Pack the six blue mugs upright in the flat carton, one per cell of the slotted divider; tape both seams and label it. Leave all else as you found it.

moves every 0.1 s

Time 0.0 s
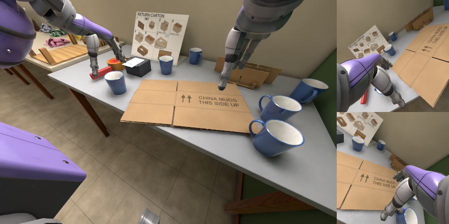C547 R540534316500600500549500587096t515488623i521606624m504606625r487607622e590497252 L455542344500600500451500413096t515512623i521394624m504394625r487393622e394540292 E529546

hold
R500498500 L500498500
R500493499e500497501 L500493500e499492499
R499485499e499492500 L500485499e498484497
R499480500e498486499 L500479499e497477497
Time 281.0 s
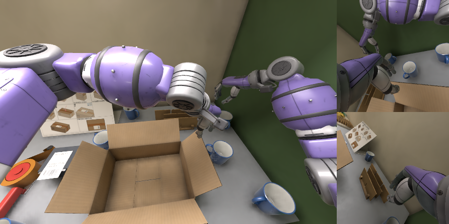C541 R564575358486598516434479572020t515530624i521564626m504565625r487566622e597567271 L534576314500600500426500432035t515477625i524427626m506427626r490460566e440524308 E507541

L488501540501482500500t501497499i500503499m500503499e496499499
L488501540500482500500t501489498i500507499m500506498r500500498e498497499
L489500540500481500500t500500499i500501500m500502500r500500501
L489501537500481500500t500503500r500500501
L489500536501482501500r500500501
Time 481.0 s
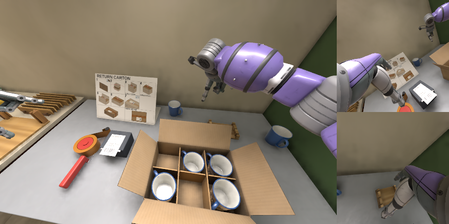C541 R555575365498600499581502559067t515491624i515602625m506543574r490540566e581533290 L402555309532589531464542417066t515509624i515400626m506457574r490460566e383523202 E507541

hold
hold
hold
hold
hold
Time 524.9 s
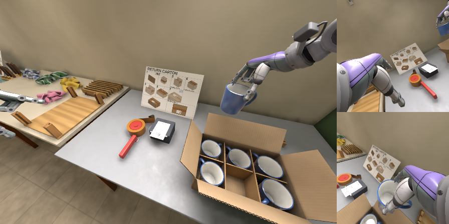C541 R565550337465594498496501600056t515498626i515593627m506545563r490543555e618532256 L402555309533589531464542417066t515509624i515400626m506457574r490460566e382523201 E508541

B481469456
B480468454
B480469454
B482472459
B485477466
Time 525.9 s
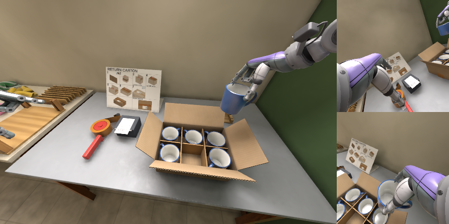C541 R565550337465594498496500600056t515498626i515593627m506545563r490543555e620532253 L402555309532589531464542417066t515509624i515400626m506457574r490460566e383523202 E507541

hold
hold
hold
hold
R486512491500492500500
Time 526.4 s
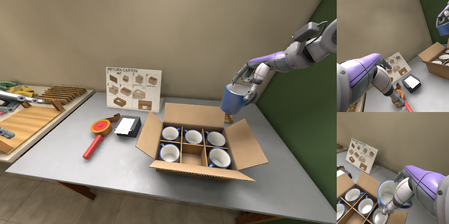C541 R565550337465594498496500600056t515498626i515593627m506545563r490543555e620532254 L402555309533589531464542417066t515509624i515400626m506457574r490460566e383523202 E507541

R473525481500485500500
R467531477500482500500
R467530477500482500500
R466531477500482500500
R466531477500483500500
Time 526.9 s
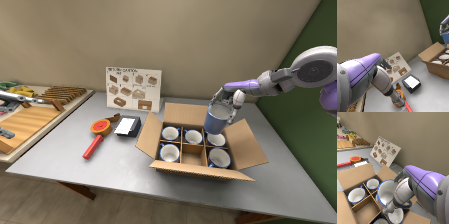C541 R549565326468594488466500594056t515498626i515593627m506545563r490543555e620539253 L402555309533589531464542417066t515509624i515400626m506457574r490460566e383523202 E507541

R465532476500484500500
R465532476499486500500e495511507
R465532476499486500500
R469529478500487501500
R481518486500492501500
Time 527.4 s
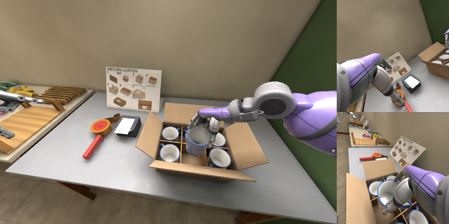C541 R530584312472594479440500580056t515498626i515593627m506545563r490543555e617546257 L402555309532589531464542417066t515509624i515400626m506457574r490460566e383523202 E507541

R493506494
hold
hold
R501514501
R501528501499499500500
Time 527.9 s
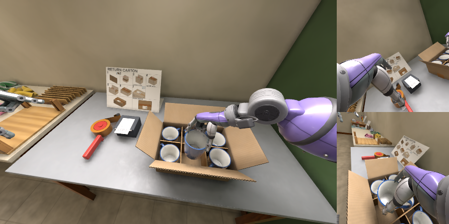C541 R529588311473594478440501580056t515498626i515593627m506545563r490543555e617548257 L402555309533589531464542417066t515509624i515400626m506457574r490460566e383523202 E507541

R501531500
R501526500
R501531500
R500535500
R500536500
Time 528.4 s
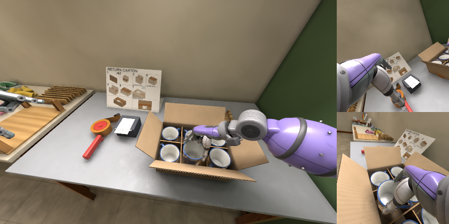C541 R529604311473593477439501579056t515498626i515593627m506545563r490543555e615556255 L402555309532589531464542417066t515509624i515400626m506457574r490460566e383523202 E507541

R500534500e497511498
R500527500e497508499
R500520500e498507499
R501510500e499504499
R500503500e500501500
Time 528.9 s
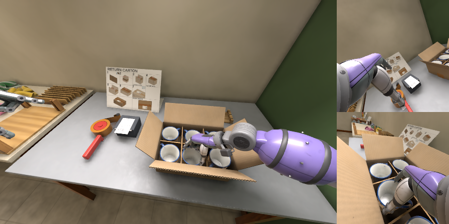C541 R529617311473594478439501579056t515498626i515593627m506545563r490543555e613561255 L402555309533589531464542417066t515509624i515400626m506457574r490460566e383523202 E507541

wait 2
R500500500t501528501i501472500
Rt500509501i500491501
Rt500499500i500501500
Rt500499500i500501500
Rt500499500i500501500
Ri500501500
hold
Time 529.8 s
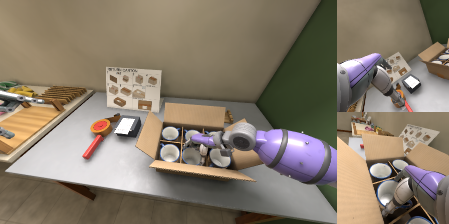C541 R529617311473594478439501579062t515494625i515596626m506545563r490543555e613560255 L402555309533589531464542417066t515509624i515400626m506457574r490460566e383523202 E507541

hold
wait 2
Rt500502500
hold
hold
Ri500499500
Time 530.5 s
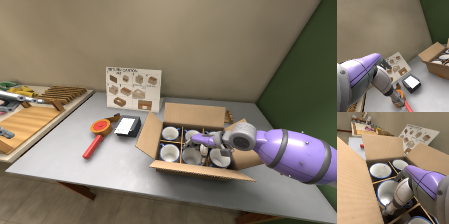C541 R529617311473594478439501579061t515495625i515597626m506545563r490543555e613560255 L402555309533589531464542417066t515509624i515400626m506457574r490460566e383523202 E507541

R500498500
R500487500i500499501
R500473500
R500459500t500499500m500500501r500500501
R500451500t500498500i500504499m500499505r500498505
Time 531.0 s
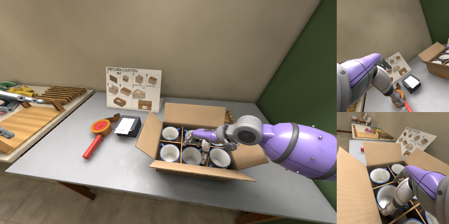C541 R529609311473594478439501579060t515496625i515596627m506545563r490543555e615557255 L402555309533589531464542417066t515509624i515400626m506457574r490460566e383523202 E507541

R500446500t500497500i500505499m500500506r500497506
R500446500t500497500i500505499m500500506r500498507e504476505
R500444500i500503499m500500506r500499505e502474507
R500448500t500498500m500499505r500500504
R500468500
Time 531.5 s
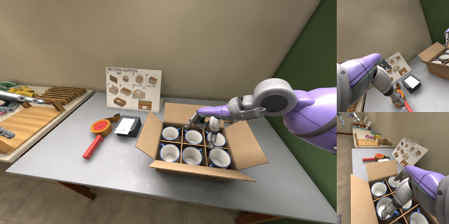C541 R530577311473594478439501579065t515492624i515600626m506544573r490540565e617545258 L402555309533589531464542417066t515509624i515400626m506457574r490460566e383523202 E507541

hold
R500499500
hold
hold
Li501496499m500500504r500500501
Lt500501500i503495499m499497521r500502513
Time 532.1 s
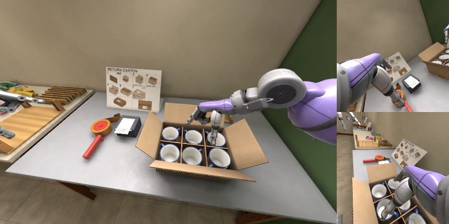C541 R529575311473594478439501579065t515491624i515599626m506543574r490540566e616544259 L402555309533589531464542417067t515509624i515399625m506457577r490460567e383523202 E507541

Lt500502499i505495499m498475542r498490539
Lt500503499i505497499m498451543r497453553
Lm499443527r496436540
Lm500467510r499452516
Lm500481501r501475500
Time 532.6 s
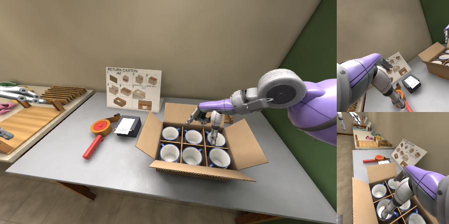C541 R529575311473594478439501579065t515491624i515599626m506543574r490540566e616544259 L402555309533589531464542417096t515512623i521398626m504401626r487404624e383523202 E507541

Lm500493499r501489498
Lm500495499
Lr500497499
hold
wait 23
R504481503502503500500 L519499514495503502500
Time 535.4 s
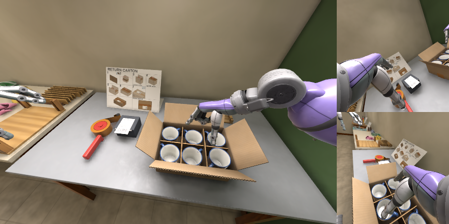C541 R529575311473594478439501579065t515491624i515599626m506543574r490540566e616544259 L402555309533589531464542417096t515512623i521399626m504394625r487393622e383523202 E507541

R508462505505506500500 L537499529490507504500
R510454506506507500500 L545500535489507505500
R510457507506507500500 L546500535492504505500
R516466510508509500500 L547499534495502505500
R524479515510511500500 L546499533498501504500
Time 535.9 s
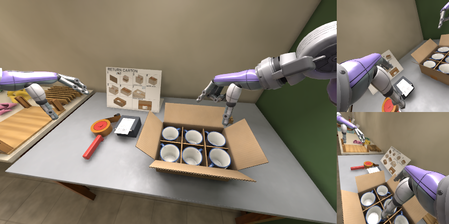C541 R537553317471595495452490587065t515491624i515599626m506543574r490540566e619536256 L426555327526596513453524415096t515513623i521399626m504394625r488393622e378518228 E507541

R528488518510512500500 L545499531500499503500
R529491519510512500500e509497482 L546499530502498502500
R529492520511512500500e509496481 L547498529505497500500
R530492520511512500500 L547495527506496498500
R530492519511512500500 L547489524507496497500e517531546
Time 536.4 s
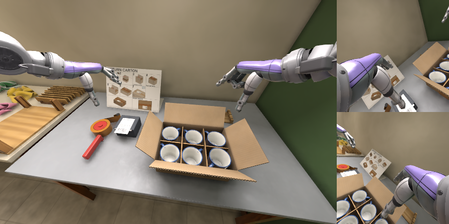C541 R553548328472594520472473592065t515491624i515599626m506543574r490540566e623534247 L451553342525595519457528414096t515513623i521399626m504394625r488393622e381537256 E507541

R530493519511513500500 L547485521508497495500
R530492520511513500500 L547481518508497494500
R527493518511512500500 L542480515507497493500
R517496511507507500500 L526486508505498495500
hold
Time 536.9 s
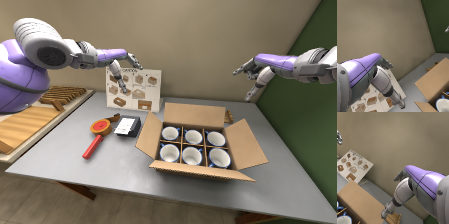C541 R565545337477589539489458590065t515491624i515599626m506543574r490540566e625535241 L471545350532590531465541416096t515513623i521399626m504394625r488393622e391546276 E507541

hold
L499500500
R500500500
hold
L500500501
hold
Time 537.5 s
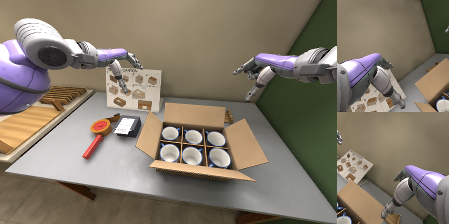C541 R565545337478589539489458590065t515491624i515599626m506543574r490540566e625535241 L471545350533589531465542416096t515513623i521399626m504394625r488393622e392547276 E507541

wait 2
B499501500
B493507501
L499501500 B483515502
B474522503
B470526503
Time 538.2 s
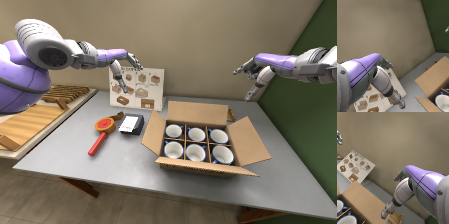C541 R565545337477589539489458590065t515491624i515599626m506543574r490540566e625535240 L471545350532590531465542416096t515513623i521399626m504394625r488393622e391547275 E507541

B472524503
L501500501 B479518502
B489509501
R503502503
hold
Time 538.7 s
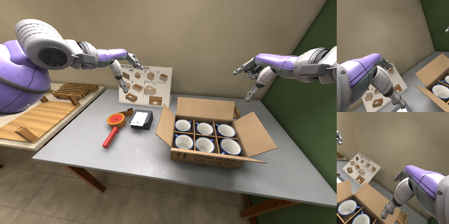C541 R565545337478589539489458590065t515491624i515599626m506543574r490540566e625535241 L471545350533589531465542416096t515513623i521399626m504394625r488393622e392547276 E508541

hold
hold
hold
hold
hold
hold
